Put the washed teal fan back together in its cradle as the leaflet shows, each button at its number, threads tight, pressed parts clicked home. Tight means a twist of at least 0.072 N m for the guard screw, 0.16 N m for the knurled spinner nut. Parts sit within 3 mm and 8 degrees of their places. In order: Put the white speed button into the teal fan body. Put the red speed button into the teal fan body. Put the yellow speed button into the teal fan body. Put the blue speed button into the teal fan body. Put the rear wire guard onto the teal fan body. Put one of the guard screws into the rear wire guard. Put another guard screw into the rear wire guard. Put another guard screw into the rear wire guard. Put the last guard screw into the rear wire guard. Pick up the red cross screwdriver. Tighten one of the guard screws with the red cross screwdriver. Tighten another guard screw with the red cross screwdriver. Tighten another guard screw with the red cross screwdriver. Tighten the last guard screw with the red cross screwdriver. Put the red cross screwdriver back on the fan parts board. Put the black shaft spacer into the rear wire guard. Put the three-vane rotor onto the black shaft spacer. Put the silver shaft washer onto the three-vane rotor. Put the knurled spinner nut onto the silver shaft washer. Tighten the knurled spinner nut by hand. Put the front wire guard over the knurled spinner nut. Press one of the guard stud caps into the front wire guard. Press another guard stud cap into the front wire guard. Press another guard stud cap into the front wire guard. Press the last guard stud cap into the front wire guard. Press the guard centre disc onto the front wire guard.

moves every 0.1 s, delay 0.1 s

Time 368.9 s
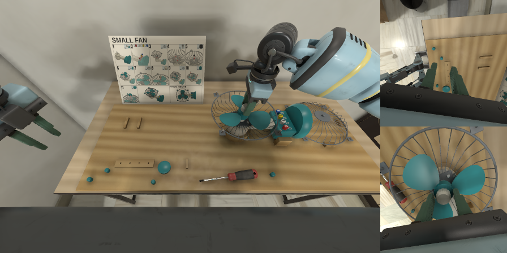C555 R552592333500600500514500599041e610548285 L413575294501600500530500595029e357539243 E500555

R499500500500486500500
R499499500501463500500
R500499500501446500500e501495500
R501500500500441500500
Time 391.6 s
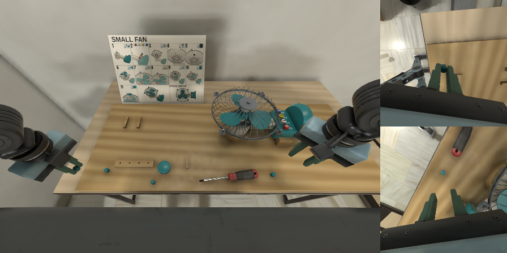C555 R579598286500600499429500571031e642542242 L413602287500600501530500595013e355544235 E500555

R485536491 L500451513
R488527493 L500458510
R491520496 L499464509
R496511498 L500471508
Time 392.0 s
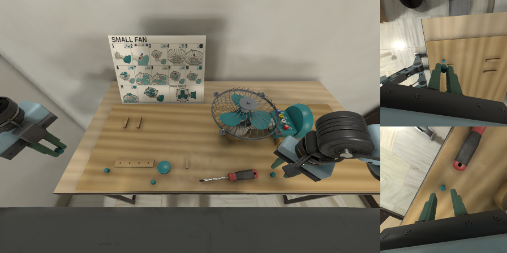C555 R573612283500600500429500571031e640548246 L413582292500600500530500595013e356541240 E500555

R499504499 L500479506
L500489503
hold
L500500500
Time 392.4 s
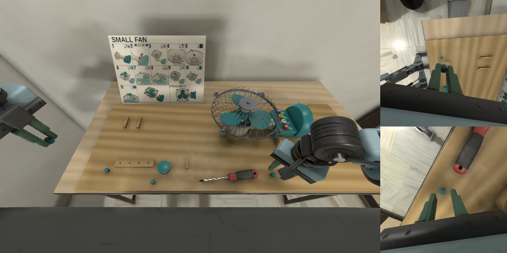C555 R572614282500600500429500571031e640549247 L413575294500600500530500595013e357539244 E500555

hold
R501501501 L500500500
R503506502
R505512502
R506517502
R505519502
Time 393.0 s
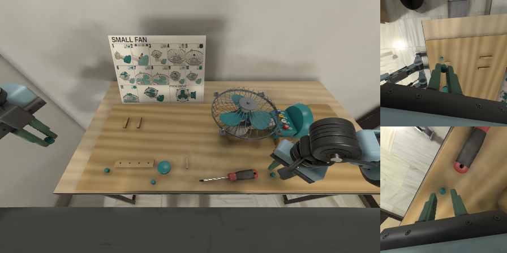C555 R574617283500600500429500571031e640550246 L413575294500600500530500595013e357539244 E500555

R503517501
R501513500
R500507500
hold
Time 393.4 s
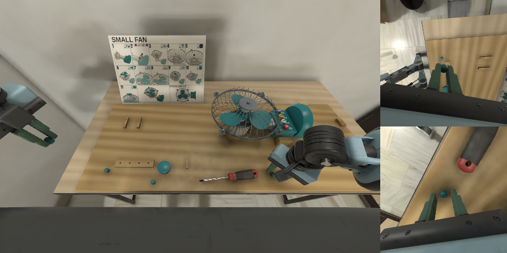C555 R575624283500600499429500571031e640552246 L413575294500600500530500595013e357539244 E500555

R500500500
hold
R500500500500500500469
hold
hold
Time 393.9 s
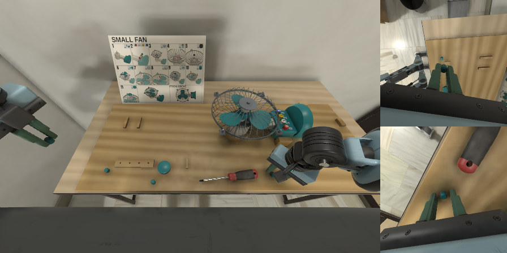C555 R575624283500600500429500571028e640553246 L413575294500600500530500595013e357539244 E500555

hold
hold
hold
R500491500 L516500503500496500500
R500481501 L533501506500491500500
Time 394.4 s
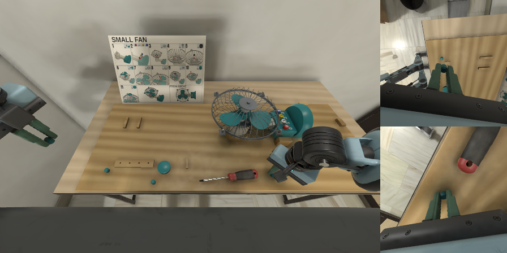C555 R575624283500600500429500571013e640553246 L413575294500600500529500596013e357539244 E500555

R500469509 L546501508500488500500
R500459517e498485509 L553502510500486500500e526500551
R499452522 L557502510500485500500e532499554
R499449525 L558501510500484499500e538498552
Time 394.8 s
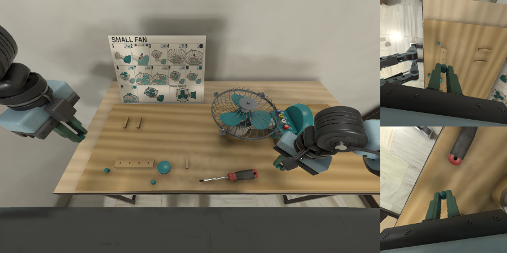C555 R575609288500600500429500571013e640548247 L434575297499600500511500599013e365540261 E500555

R499448526 L558501510500484499500e541498548
R498449528 L558501510500484499500e543491543
R498453532 L558502510500485500500e547485539
R498458537 L558502510500485500500e549489535
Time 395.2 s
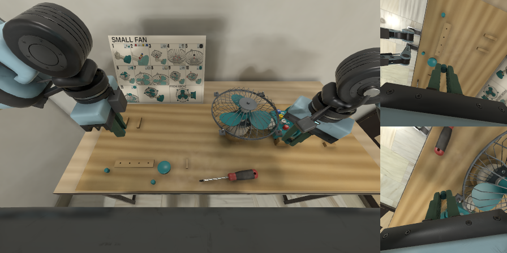C555 R574587300500600500429500571013e637541254 L459576301500600500488500599013e383538282 E500555

R498474546 L558501510500484499500e550493530
R498489554 L558502510501484499500
R498498558 L558502511501484500500
R498500559 L558501511500484500500
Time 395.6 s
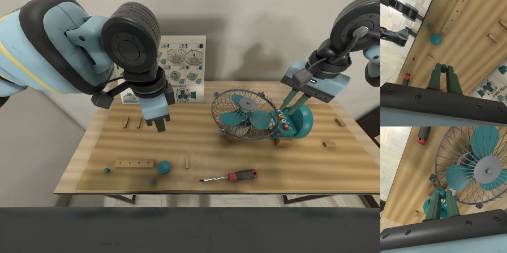C555 R574577321500600499429501571013e629537267 L484577305500600500465500594013e406534296 E500555

R498501558 L558501510500484499500
R498502554 L558501510501485499500e554494508
R498506547 L557501510501485499500
R499510538 L555501510501485499500
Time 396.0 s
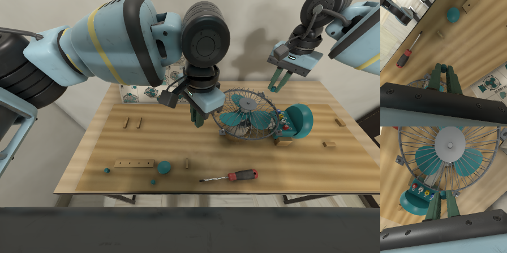C555 R573578344500600499429501571013e616537281 L510577309500600500445500583013e430533301 E500555

R500517524 L547505509500487500500
R500519511 L538509507500490500500
R500514503501501500500 L523514504500494499500
L510517502
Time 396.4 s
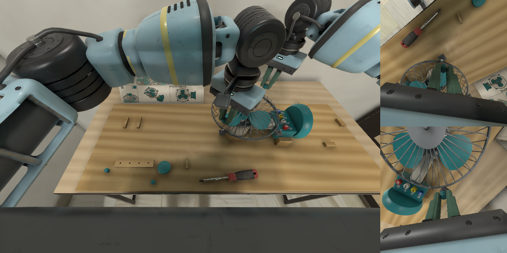C555 R573583353500600499429501571013e609539286 L527580312499600500432500573013e451533300 E500555

L502512502
hold
hold
hold
L500500500500499500500
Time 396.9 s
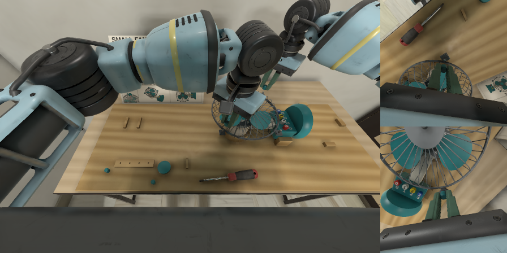C555 R573585353500600500430500571013e609540286 L530584312500600500430500572013e454536300 E500555

R501502501 L499501499
R503504502 L498503498500500500500
R503505503 L497503497
R503504503 L497503498
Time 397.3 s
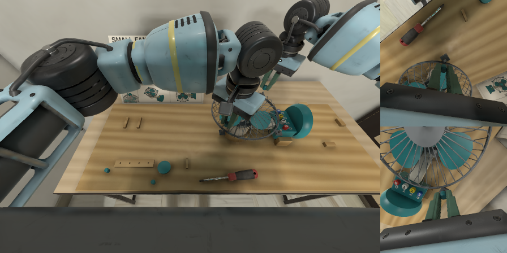C555 R574585354500600500430500572013e609540286 L529585312500600500430500571013e453536300 E500555

R503504503 L497503498
R503504502 L497504498
R502505502 L497504498e497499501
R502505501e500500500 L498505499e498499501
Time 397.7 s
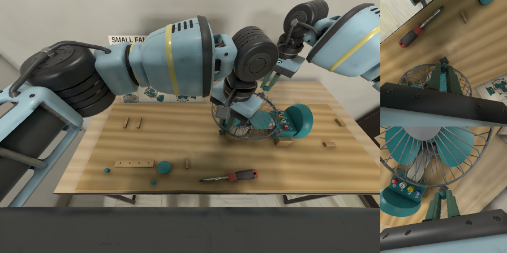C555 R575587355500600500430500571013e609541286 L528586311500600500430500571013e452537301 E500555

R501505500 L500505500
R500504500 L501505500
R500507500 L500506499
R500506501 L500506500
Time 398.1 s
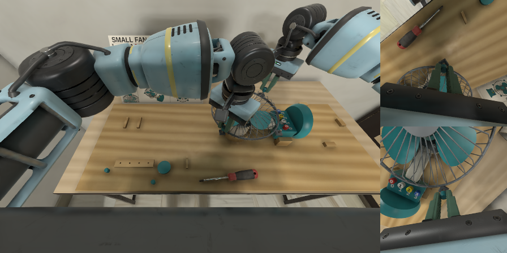C555 R575589355500600500430500571013e609541286 L528588311500600500430500571013e451537301 E500555

R500500500 L500500500
hold
hold
L500500500
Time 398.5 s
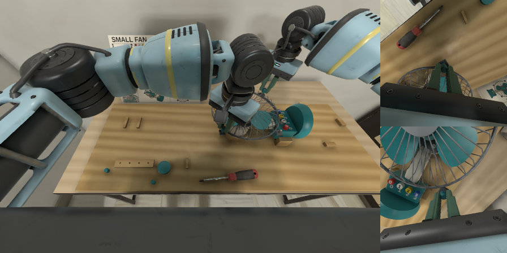C555 R575590355500600500430500571013e609541286 L528589310500600500430500571013e451537301 E500555

hold
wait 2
L500501500
L500504500500501500500
L500506500
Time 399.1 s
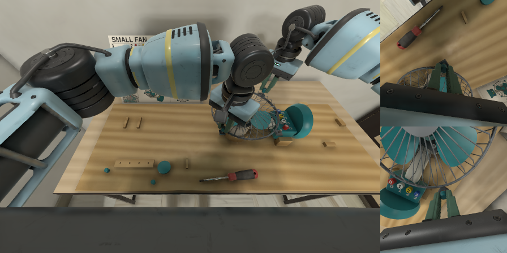C555 R575590355500600500430500571013e609541286 L528589311500600500430500571013e451538301 E500555

L500506500
L500505500
L500506500
L500500500
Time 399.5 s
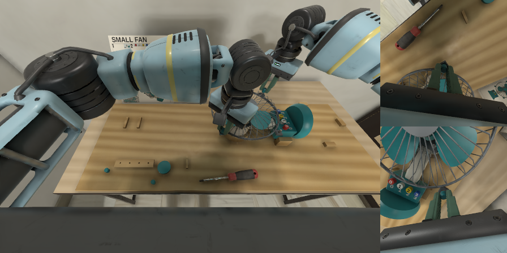C555 R575589355500600500430500571013e609541286 L528591311500600500431500572013e451539301 E500555

hold
hold
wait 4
R500502500
R500504500
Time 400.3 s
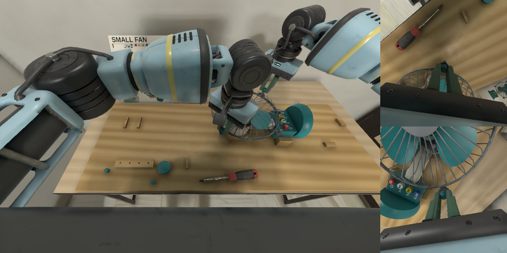C555 R575589355500600500430500571013e609541286 L528591311500600500431500572013e451539301 E500555

R500507500
R500507500
R500506500
R500505500
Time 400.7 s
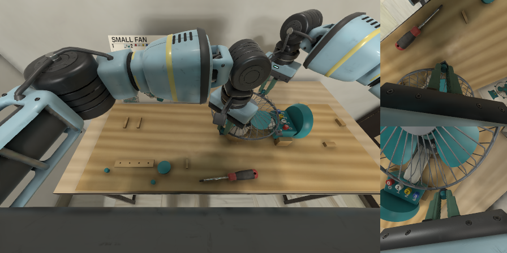C555 R575592355500600500430500571013e609542286 L528591311500600500431500572013e451539301 E500555

R500504500
R500500500
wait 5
R500502500 L500502500
R500504500 L500504500
R500506500 L500505500
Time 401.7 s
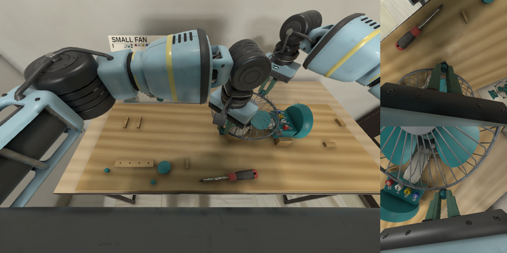C555 R575592355500600500430500571013e609542286 L528591311500600500431500572013e451539301 E500555

R500508500 L500507500
R500510500 L500509500
R501512500 L500511500
R501514500 L500513500
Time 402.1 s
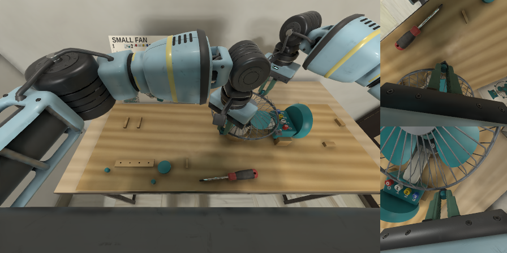C555 R575592355500600501430499571013e609543287 L528591311501600500430500572013e451539301 E500555

R501515500 L500514500
R501516500
hold
hold
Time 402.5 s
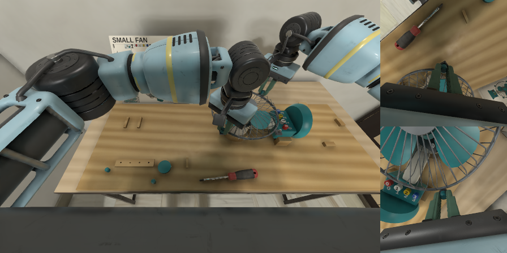C555 R575592356500600501430499571013e610543287 L528592311501600501430500572013e451540302 E500555

R501509500 L500508500
R501503500 L500503500
R501500500 L500499500
R501497500 L500497500
L500496500
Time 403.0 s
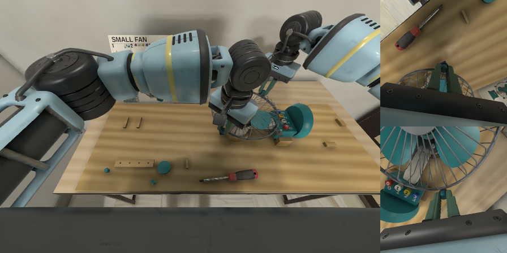C555 R575592355500600500430500571013e609542286 L528591310500600500431501572013e451539301 E500555

hold
R500497500
hold
hold
